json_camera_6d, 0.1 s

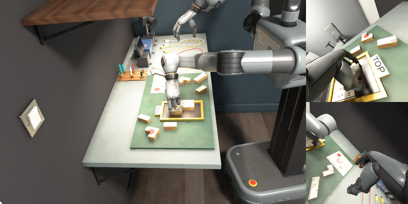R 180 -358 1401, 13 79 59, -99 17 -2, 73, tips 17 2 124, 28 91 125, 6 92 125, -17 92 121. L 93 26 1259, 12 79 60, -6 -59 80, 38, tips 17 -10 124, 27 -82 125, 6 -45 63, -13 -42 57. Camera 827, -12 -79 -60
{"right": {"position": [0.180, -0.358, 1.401], "rotation": [0.117, 0.583, -0.804, -0.985, 0.170, -0.020], "gripper": 0.073, "thumb": [0.017, 0.002, 0.124], "index": [0.028, 0.091, 0.125], "middle": [0.006, 0.092, 0.125], "ring": [-0.017, 0.092, 0.121]}, "left": {"position": [0.093, 0.026, 1.259], "rotation": [-0.990, 0.138, 0.022, -0.065, -0.594, 0.801], "gripper": 0.038, "thumb": [0.017, -0.010, 0.124], "index": [0.027, -0.082, 0.125], "middle": [0.006, -0.045, 0.063], "ring": [-0.013, -0.042, 0.057]}}

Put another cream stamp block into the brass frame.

{"right": {"position": [0.180, -0.358, 1.401], "rotation": [0.117, 0.583, -0.804, -0.985, 0.170, -0.020], "gripper": 0.073, "thumb": [0.017, 0.002, 0.124], "index": [0.028, 0.091, 0.125], "middle": [0.006, 0.092, 0.125], "ring": [-0.017, 0.091, 0.121]}, "left": {"position": [0.093, 0.026, 1.259], "rotation": [-0.990, 0.141, 0.019, -0.069, -0.593, 0.802], "gripper": 0.039, "thumb": [0.017, -0.008, 0.124], "index": [0.027, -0.084, 0.125], "middle": [0.006, -0.045, 0.064], "ring": [-0.014, -0.042, 0.057]}}
